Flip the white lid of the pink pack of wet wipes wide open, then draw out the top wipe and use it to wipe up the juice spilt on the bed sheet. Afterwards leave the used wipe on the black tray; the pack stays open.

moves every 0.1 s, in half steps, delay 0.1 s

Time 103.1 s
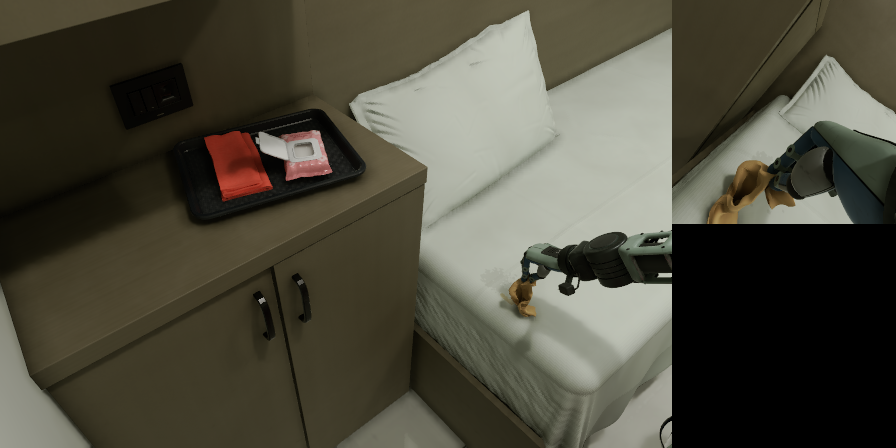C542 R590725439488598517444479580000t512533605i520539605m505541607r491536547l482535543e654619342

R473556513
R474552511
R479544510
R484536510
R487528510
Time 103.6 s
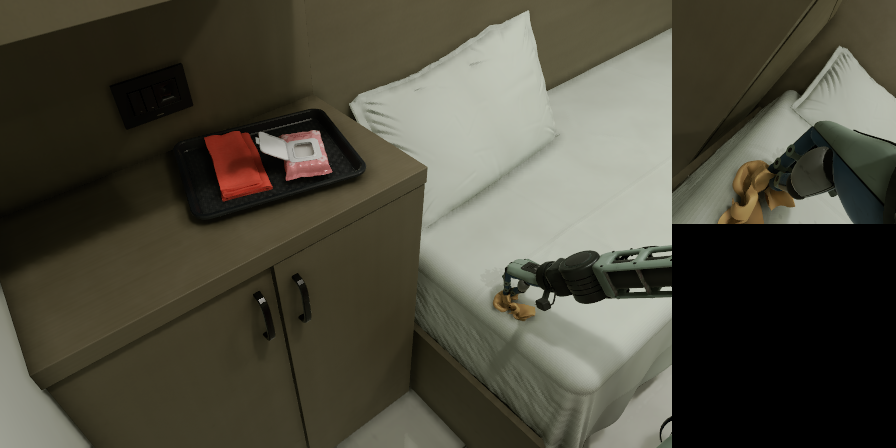C542 R585738442488598517444479580000t512534605i520539605m505541607r491536547l482535543e655630350

R489522508
R487510510
R487502513
R497500511
R508498509
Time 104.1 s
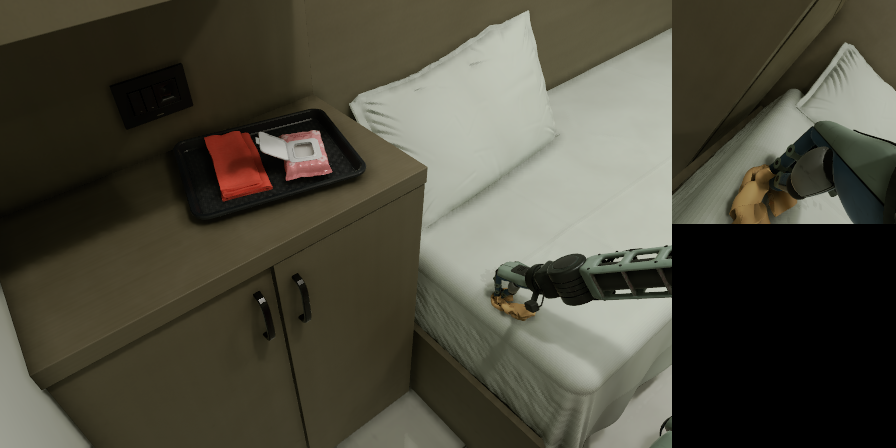C542 R582742446488598517444479580000t512534605i520539605m505541607r491536547l482535543e653634355

R517498503
R520498497
R520498489
R516498485
R510498479
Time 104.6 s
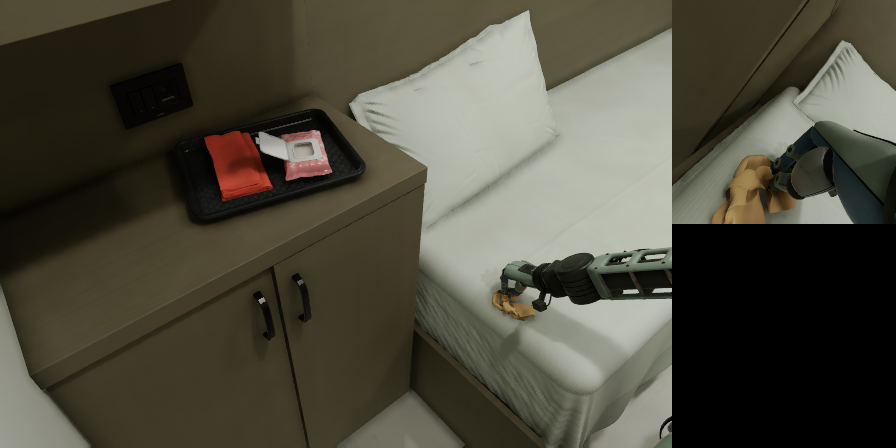C542 R586742445488598517444479580000t512534605i520539605m505541607r491536547l482535543e654634353

R504498476
R502498476
R497498477
R492498480
R486498486e504508496
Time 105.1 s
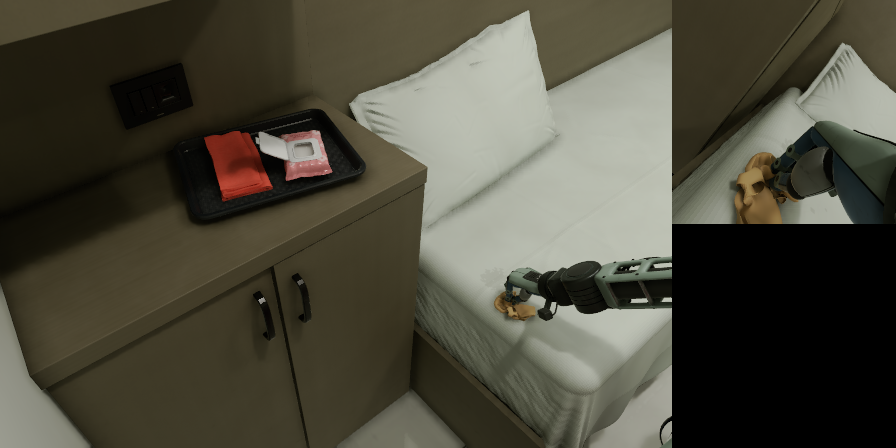C542 R586742439488598517444479580000t512534605i520539605m505541607r491536547l482535543e657634349

R483498497e500508506
R483498508e493504516
R483498514e487500521
R486498517
R489498520
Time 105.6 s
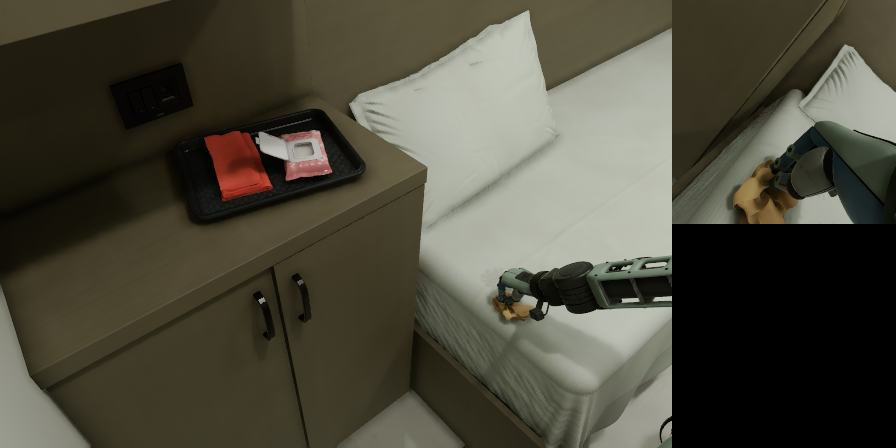C542 R581742441488598517444479580000t512534605i520539605m505541607r491536547l482535543e655635352

R491498520
R494498520
R500498517
R511498506
R518498493
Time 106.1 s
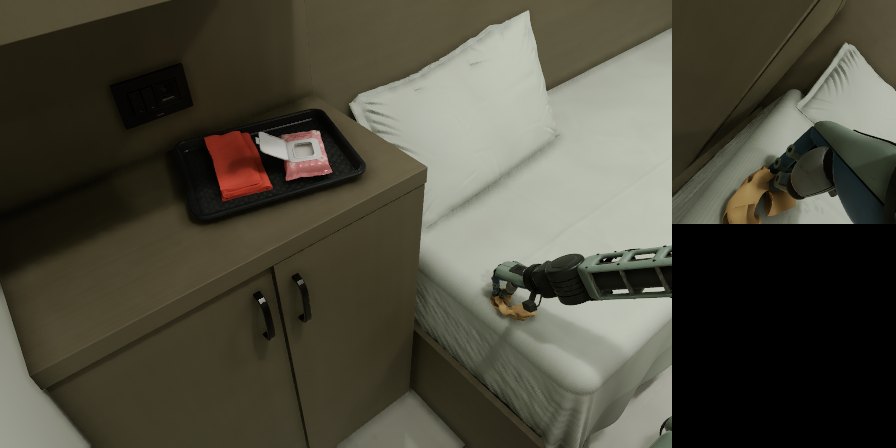C542 R580742445488598517444479580000t512534605i520539605m505541607r491536547l482535543e653635355

R520498486
R517498483
R514498483
R511498480
R507498479
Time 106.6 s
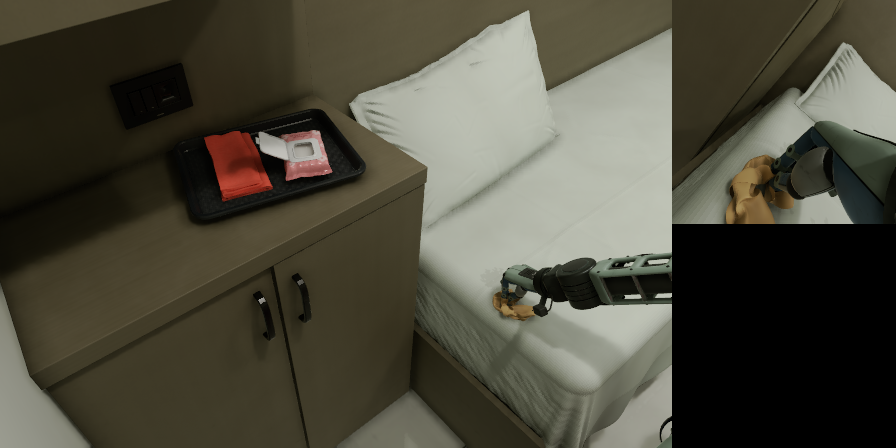C542 R585742441488598517444479580000t512534605i520539605m505541607r491536547l482535543e657635350

R499498482
R490498493
R483498503
R482498510
R482498513
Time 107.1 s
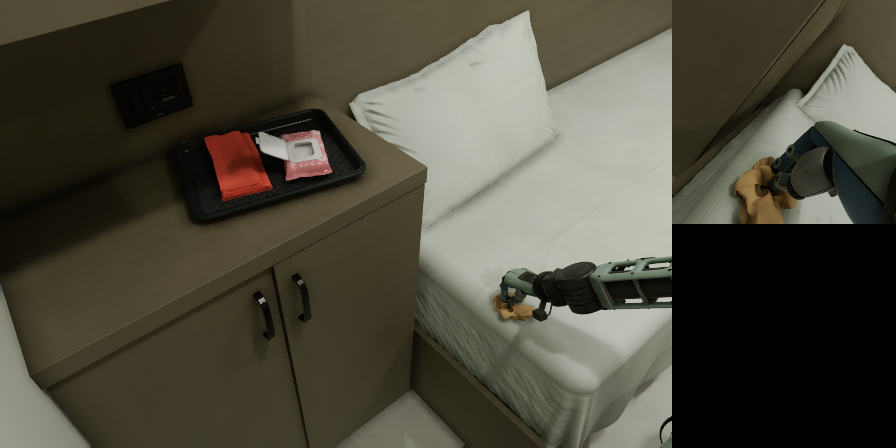C542 R583742440488598517444479580000t512534605i520539605m505541607r491536547l482535543e656635351

R484498515
R487498518
R490498521
R493498521
R496498521
